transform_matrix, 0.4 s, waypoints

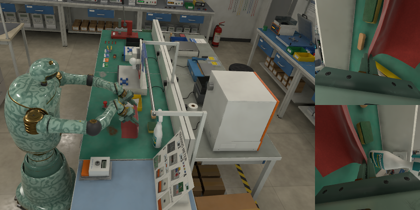R 674 -4 926, 72 0 -70, 70 -2 72, 2. L 675 215 921, 71 0 -70, -70 1 -71, 2. Base. Camera 539 -1417 2107, 15 80 -58, 99 -12 9
right matrix: 0.010 0.696 0.718 0.674 1.000 -0.015 0.001 -0.004 0.012 0.718 -0.696 0.926; gripper: 0.002
left matrix: -0.012 -0.702 0.712 0.675 -1.000 0.014 -0.004 0.215 -0.007 -0.712 -0.702 0.921; gripper: 0.002
base: 0.000 0.000 0.000

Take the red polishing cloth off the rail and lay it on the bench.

right matrix: 0.011 0.699 0.715 0.699 1.000 -0.017 0.001 -0.004 0.013 0.715 -0.699 0.901; gripper: 0.005
left matrix: -0.012 -0.703 0.711 0.700 -1.000 0.012 -0.006 0.216 -0.004 -0.711 -0.704 0.894; gripper: 0.000
